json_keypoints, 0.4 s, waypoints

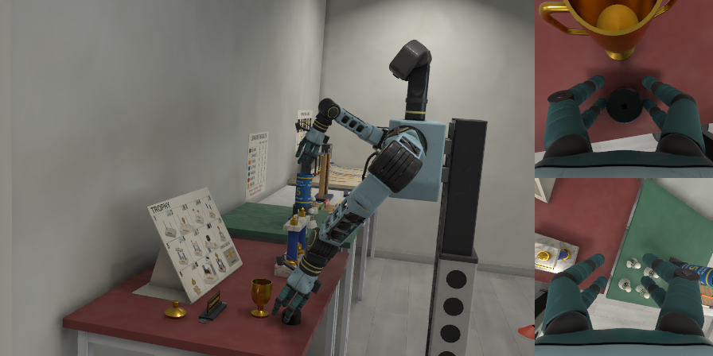R 455 -344 364, 41 -11 -91, 33 -91 26, 48, tips 19 -32 131, 19 32 131, -19 33 131, -19 -33 131. L 337 368 29, 40 -8 -91, -19 -98 0, 48, tips 18 31 131, 19 -33 131, -19 -32 131, -19 36 131. Base. Camera 57 1757 587, 25 -96 -14, -96 -26 6
{"right": {"points": [405.8, -331.4, 473.3, 443.5, -313.2, 355.7, 466.0, -375.4, 373.2], "thumb": [18.6, -32.4, 130.9], "index": [18.6, 32.2, 130.9], "middle": [-18.6, 33.3, 131.4], "ring": [-18.6, -33.1, 131.3]}, "left": {"points": [289.0, 377.3, 138.6, 330.4, 334.8, 28.9, 343.1, 401.5, 28.9], "thumb": [18.4, 31.3, 131.0], "index": [18.6, -32.7, 131.1], "middle": [-18.6, -32.5, 131.4], "ring": [-18.6, 36.0, 130.9]}, "base": [0.0, 0.0, 0.000]}

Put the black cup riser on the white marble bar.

{"right": {"points": [405.7, -331.4, 473.4, 443.3, -313.0, 355.8, 465.9, -375.5, 373.3], "thumb": [18.6, -32.6, 130.9], "index": [18.6, 32.5, 130.9], "middle": [-18.6, 33.0, 131.3], "ring": [-18.6, -32.8, 131.2]}, "left": {"points": [289.0, 377.4, 138.6, 331.3, 338.9, 29.0, 342.5, 397.6, 29.0], "thumb": [18.4, 27.7, 130.0], "index": [18.6, -25.9, 130.1], "middle": [-18.6, -25.6, 130.4], "ring": [-18.6, 27.6, 130.0]}, "base": [-0.1, -0.2, 0.000]}
